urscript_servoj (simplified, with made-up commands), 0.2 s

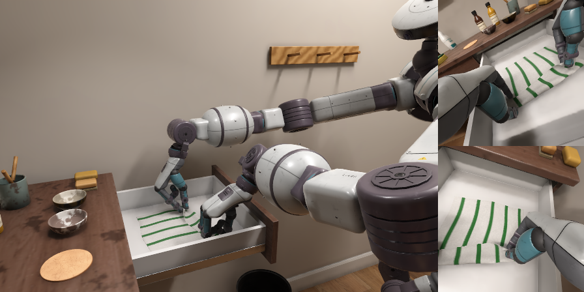R joints 108 -11 -73 39 69 -76 21, 841 274 760, -45 -7 -89, 78 46 -43, 0, tips 21 46 154, 25 65 155, 9 56 79. L joints 99 70 -84 123 36 -84 109, 667 377 755, 9 -7 -99, -67 -75 0, 14, tips 22 -35 154, 23 -84 155, 8 -54 93. Torso joints 333. Camera 362 1091 1275, 36 -88 -31, -92 -38 -1
right: servoj([1.8784, -0.1899, -1.2727, 0.6825, 1.1986, -1.3277, 0.3734])
right: rq_move(255)
right: set_thumb([0.021, 0.046, 0.154])
right: set_index([0.025, 0.065, 0.155])
right: set_middle([0.009, 0.056, 0.079])
left: servoj([1.7246, 1.2241, -1.4645, 2.1408, 0.6212, -1.4667, 1.9093])
left: rq_move(225)
left: set_thumb([0.022, -0.035, 0.154])
left: set_index([0.023, -0.084, 0.155])
left: set_middle([0.008, -0.054, 0.093])
set_torso([0.333])

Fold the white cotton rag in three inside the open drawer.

right: set_thumb([0.023, 0.064, 0.148])
right: set_index([0.028, 0.047, 0.148])
left: servoj([1.7232, 1.2223, -1.4634, 2.1466, 0.6212, -1.4725, 1.9135])
left: rq_move(241)
left: set_thumb([0.022, -0.040, 0.154])
left: set_index([0.024, -0.076, 0.155])
left: set_middle([0.008, -0.054, 0.092])
